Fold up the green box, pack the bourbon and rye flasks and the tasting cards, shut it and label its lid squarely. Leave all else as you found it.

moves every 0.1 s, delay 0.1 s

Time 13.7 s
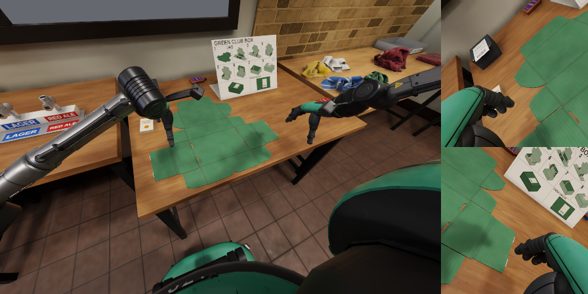C550 R575590349500600499465501594096t515488623i521606624m504606625r487607622l472604602e599480272 L462585338500600500535500406096t515512623i521394624m504394625r487393622l472396602e408563263 E480543

hold
B500497501
B500490502
B500480504
B500470506
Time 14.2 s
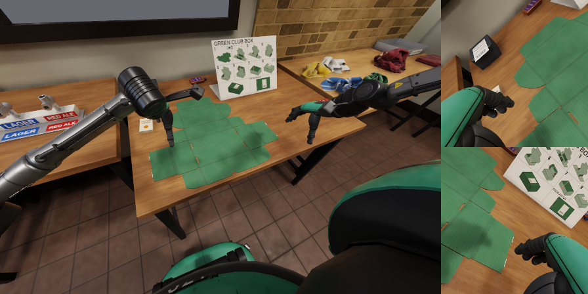C550 R575589349501600500465501594096t515488623i521606624m504606625r487607622l472604602e600480272 L462585339501600500535500406096t515512623i521394624m504394625r487393622l472396602e408563263 E480543

B500462508
B500455509
B500450510
B500448511
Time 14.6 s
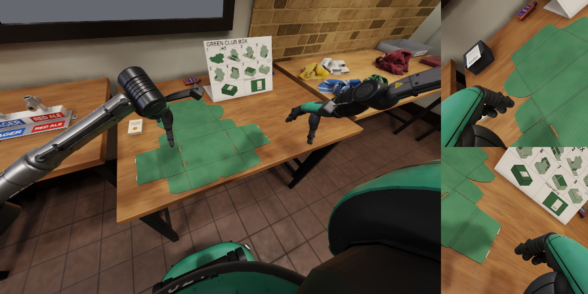C550 R575589349500600499465501594096t515488623i521606624m504606625r487607622l472604602e600480272 L462585338501600500535500406096t515512623i521394624m504394625r487393622l472396602e408563263 E480543

B500447512
B500448511
B500451510
B500457509
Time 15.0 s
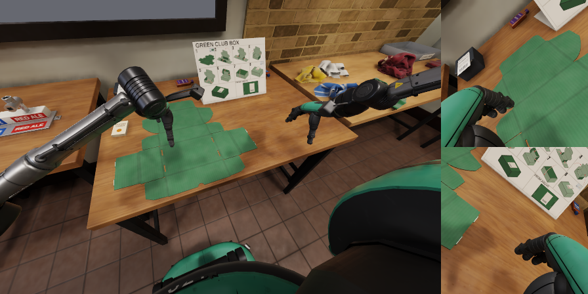C550 R574590349500600499465501594096t515488623i521606624m504606625r487607622l472604602e599480272 L461585338500600500535500406096t515512623i521394624m504394625r487393622l472396602e407563262 E480543

B500464508
B500472506
B500481504
B500491502
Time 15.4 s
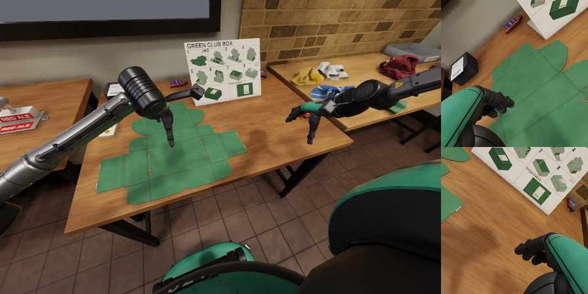C550 R574590349500600499465501594096t515488623i521606624m504606625r487607622l472604602e599480271 L461585338500600500535500406096t515512623i521394624m504394625r487393622l472396602e407562262 E480543

hold
hold
hold
hold
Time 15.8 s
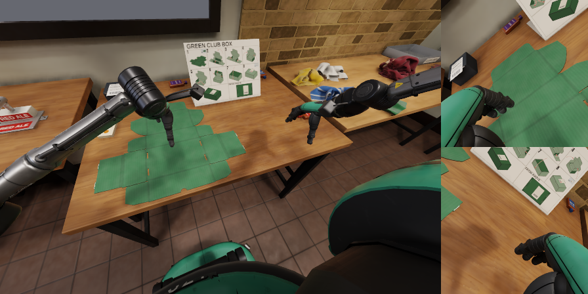C550 R575589349500600499465501594096t515488623i521606624m504606625r487607622l472604602e600480272 L462585339501600500535500406096t515512623i521394624m504394625r487393622l472396602e408563263 E480543

hold
hold
R499499501501500500500
R497498502502499501500
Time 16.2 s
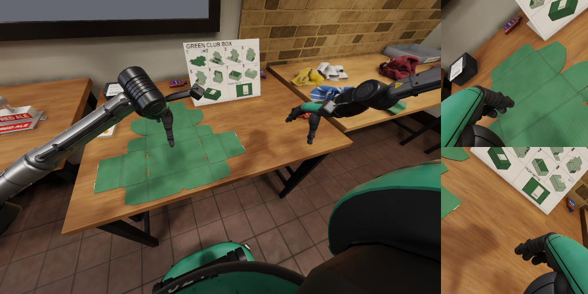C550 R575589349500600500465500594096t515488623i521606624m504606625r487607622l472604602e599480272 L462585338500600500535500406096t515512623i521394624m504394625r487393622l472396602e407563263 E480543

R495498504503498502500
R494498507505497502500
R492498510507497502500
R490497512508497503500
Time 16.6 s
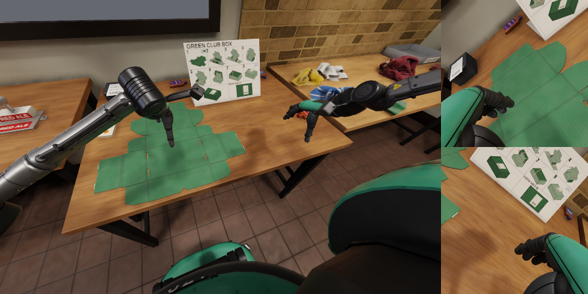C550 R572589352497600507462493592096t515488623i521606624m504606625r487607622l472604602e603483271 L462585339500600500535500406096t515512623i521394624m504394625r487393622l472396602e407563263 E480543

R488496514509496503500e517517498
R487495515511496503500
R488495516511496502500
R488494518512497501500e518526499
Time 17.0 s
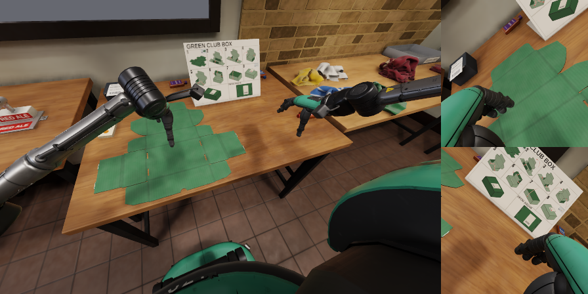C550 R566587359492597521457478587096t515488623i521606624m504606625r487607622l472604602e610491271 L462585339500600500535500406096t515512623i521394624m504394625r487393622l472396602e407563263 E480543

R487494519512498501500e520531500
R486495518511498500500e518533501
R485495517511498498500e516534503
R483498515510498497500e514536504
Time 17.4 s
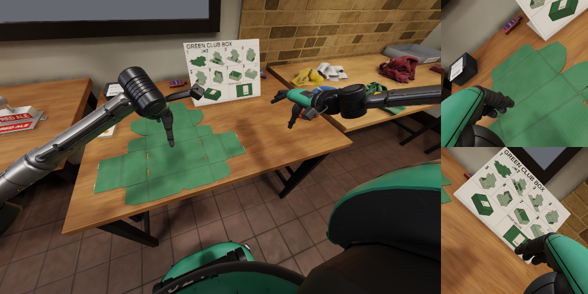C550 R560584368491593537454463581096t515488623i521606624m504606625r487607622l472604602e617505272 L462585338500600500535500406096t515512623i521394624m504394625r487393622l472396602e407563263 E480543

R482498514508498496500e511538507
R484504511504499495500e508538508
R489509507499500493500e505534508
R490515501495500492500e502531509
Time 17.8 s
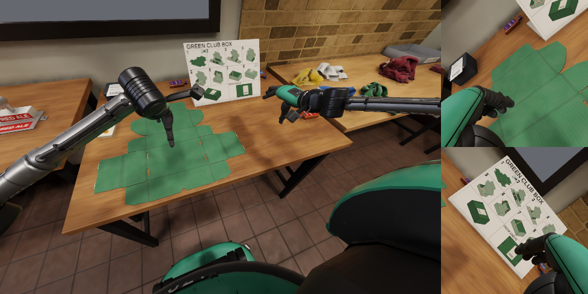C550 R554586373497591542451462578096t515488623i521606624m504606625r487607622l472604602e621520275 L462585338500600500535500406096t515512623i521394624m504394625r487393622l472396602e407563263 E480543

R487517496492497491500e501529509
R482518490490493491500e498529511
R477518484488489492500
R473518480487485493500
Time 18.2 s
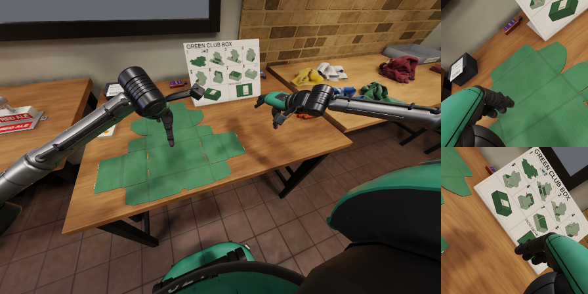C550 R547594369506596529440480578096t515488623i521606624m504606625r487607622l472604602e620533280 L462585339500600500535500406096t515512623i521394624m504394625r487393622l472396602e407563263 E480543

R470513477488481495500
R467509474488479497500
R466506472489477498500
R466502471491475500500
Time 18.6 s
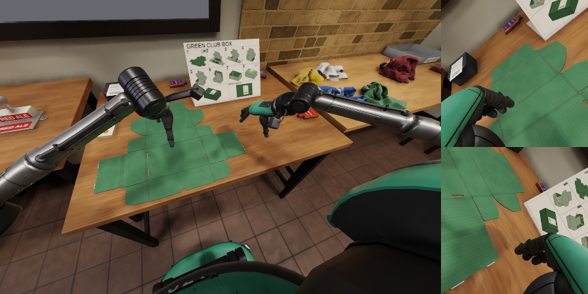C550 R534598357505599514419496558096t515488623i521606624m504606625r487607622l472604602e616543285 L462585339500600500535500406096t515512623i521394624m504394625r487393622l472396602e408563263 E480543

R467498471492474502500
R470495472493475503500
R473493474495477504500
R476492477497479505500
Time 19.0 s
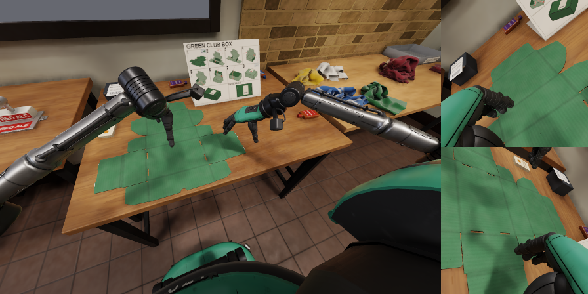C550 R520597345499600505403498525096t515488623i521606624m504606625r487607622l472604602e612550289 L462585339500600500535500406096t515512623i521394624m504394625r487393622l472396602e408563263 E480543

R480492480497481506500
R484492483498484505500
R487492486499487505500
R490494490499491504500
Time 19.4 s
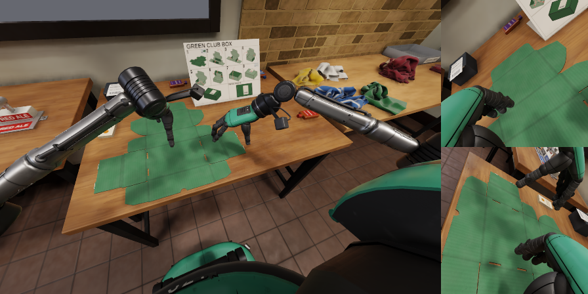C550 R513594338492600501400492503096t515488623i521606624m504606625r487607622l472604602e609554291 L462585339500600500535500406096t515512623i521394624m504394625r487393622l472396602e408563263 E480543

R495497494499495502500
hold
hold
R500500500500500500500
R500504500e500505501 L500504500e505514500
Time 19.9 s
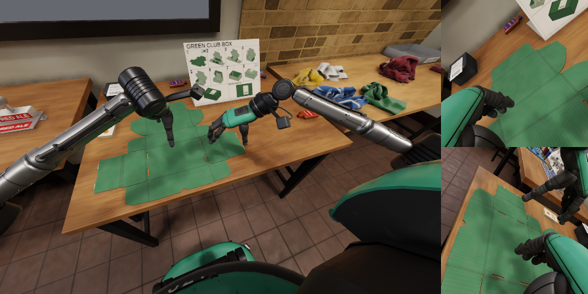C550 R511593335489599499401489496096t515488623i521606624m504606625r487607622l472604602e608555292 L462585339500600500535500406096t515512623i521394624m504394625r487393622l472396602e408563263 E480543

R500513500e499517501 L500513500e511533500
R499522500499500500500e498529501 L500524500499500500500e514548500
R499526501e498534501 L500527501e515551500
R500527501e499533500 L500526501e515549500
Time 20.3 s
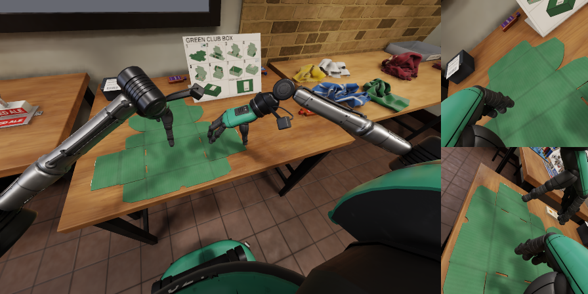C551 R512593333489599499401489496096t515488623i521606624m504606625r487607622l472604602e608557290 L462586337501600499535499406096t515512623i521394624m504394625r487393622l472396602e412570261 E480543

R501522500e500529500 L500521500e515544501
R501515499e500526501 L500515499e515540503
R500507499501500500500e500521502 L501506499501500500500e516534505
R500500499e500512501 L501500499e513520503
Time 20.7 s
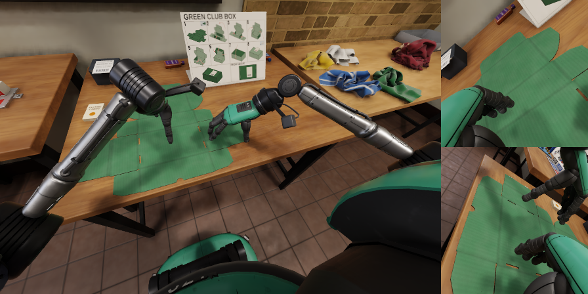C554 R514592329489599499401489497096t515488623i521606624m504606625r487607622l472604602e610559285 L464584332501600499535499406096t515512623i521394624m504394625r487393622l472396602e420578256 E480543

Le507506500
L500498499
hold
hold
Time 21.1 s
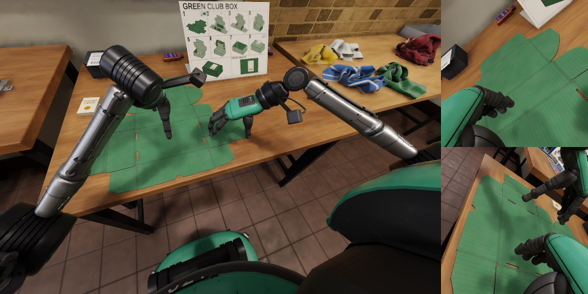C555 R515589327489599500401489497096t515488623i521606624m504606625r487607622l472604602e611559284 L465581331501600500535500406096t515512623i521394624m504394625r487393622l472396602e424580256 E480543

E508495
E531483
E558468
E575459
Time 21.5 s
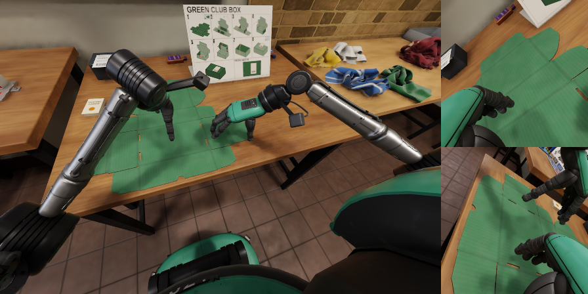C553 R521590326489599500401489503096t515488623i521606624m504606625r487607622l472604602e614559276 L471582332501600500529500404096t515512623i521394624m504394625r487393622l472396602e426580260 E484541

E569462
E545475
hold
hold
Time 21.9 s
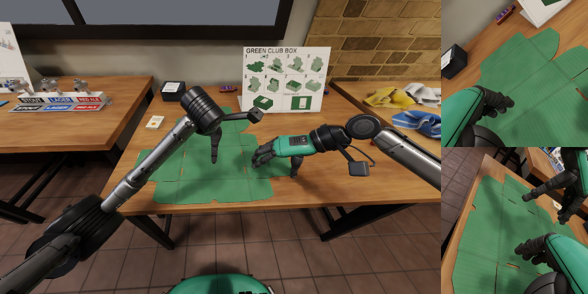C546 R543592316489599503404489527096t515488623i521606624m504606625r487607622l472604602e621562245 L497584335501600500505500400096t515512623i521394624m504394625r487393622l472396602e435583276 E498533

hold
hold
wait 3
Li499500500m500510500r500504501
Li497500500m500534493r500524499l501512505
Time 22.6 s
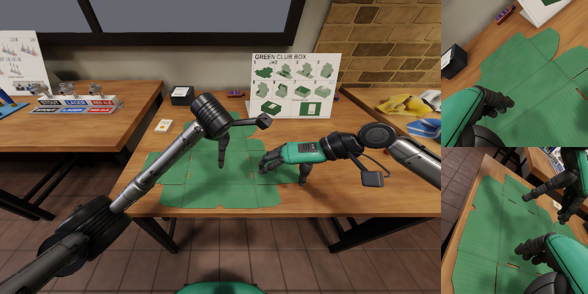C545 R546592315489599503405489530096t515488623i521606624m504606625r487607622l472604602e622562242 L500585335501600500502500400096t515512623i521394624m504394625r487393622l472396602e437583278 E500532

Li495500500m501554471r501558481l504543504
Li495500500m502547457r502558455l507562480
Lm502525463r502535452l505548456
Lm501507481r501509470l502520458
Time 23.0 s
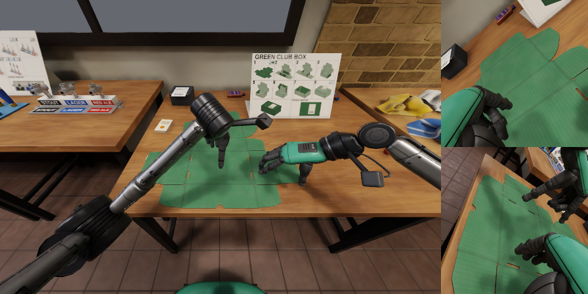C545 R546592315489599503405489530096t515488623i521606624m504606625r487607622l472604602e622562242 L500585335501600500502500400073t515512623i516395624m505453589r489457589l478454594e437583278 E500532

Lm500502493r501501490l500501479
Lm500500495l501499495
Lr500499495l501499497
Ri499500500m500493500r500499500
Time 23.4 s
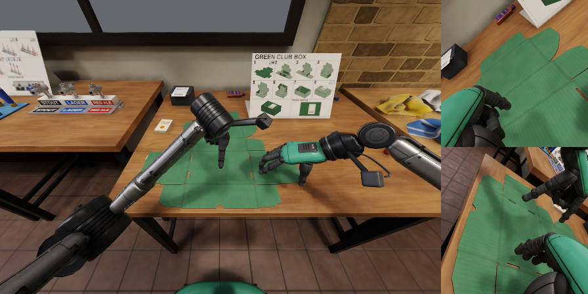C545 R546592315489599503405489530096t515488623i521606624m504606625r487607622l472604602e622562242 L500585335501600500502500400072t515512623i515395624m506456576r490460570l479462562e437583278 E500532

Ri497500500m500467494r500480501l501492504 Lr500500498
Ri495500500m501445473r501448487l503463506 Lr500500499l500500499
Rm502451457r502438457l507439486
Ri497500500m502474462r502461448l506448460
